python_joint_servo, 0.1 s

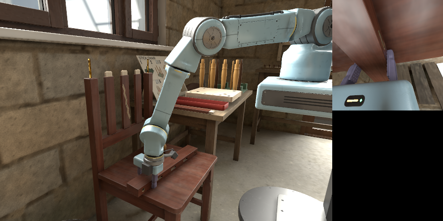R joints -49 91 -10 73 23 20 -66, 461 368 465, 4 0 -100, -99 11 -4, 55. Torso joints 483. Camera 115 872 892, 49 -83 -25, -86 -51 1
arm.servo_j([-0.858, 1.583, -0.168, 1.267, 0.401, 0.342, -1.152])
arm.gripper.move(0.055)
torso.move(0.483)

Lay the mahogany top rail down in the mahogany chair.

arm.servo_j([-0.860, 1.599, -0.187, 1.228, 0.400, 0.413, -1.168])
arm.gripper.move(0.045)
